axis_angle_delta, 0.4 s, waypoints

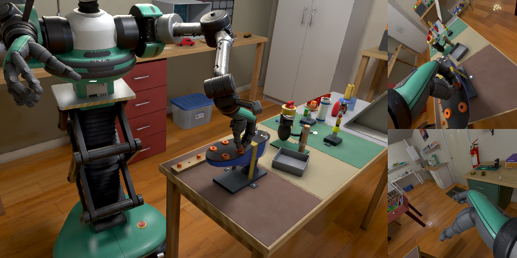R 527 -188 408, 63 56 -53, 70 -72 6, 96, tips 15 -12 123, 21 106 124, 4 106 125, -13 107 122, -28 104 102. L 565 274 173, 0 0 -100, 22 -98 0, 6, tips 16 -36 124, 23 -56 124, 6 -58 125, -9 -40 63, -21 -39 57. Base. Camera 1136 -254 614, -75 47 -46, 51 86 5

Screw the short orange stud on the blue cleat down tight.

right position: 0.0 0.1 0.0; rotation: -0.55 0.60 -0.58 0.1
left position: -0.1 0.0 0.0; rotation: 0.00 0.00 -1.00 52.1; gripper: 0.0; thumb: 0.0 -0.4 -0.1; index: 0.0 0.0 0.1; middle: 0.0 0.3 -0.1; ring: -0.1 -0.1 -0.2; little: 0.1 -0.1 -0.2
base: 0.0 0.0 0.0
